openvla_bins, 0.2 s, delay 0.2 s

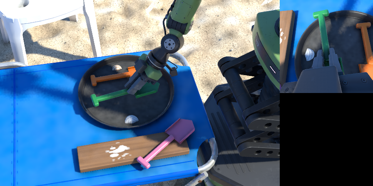R -31 -17 1534, -61 66 43, -34 -72 61, 17. Camera 1544, 0 -65 -76

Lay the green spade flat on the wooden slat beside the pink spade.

132 155 106 127 114 113 0
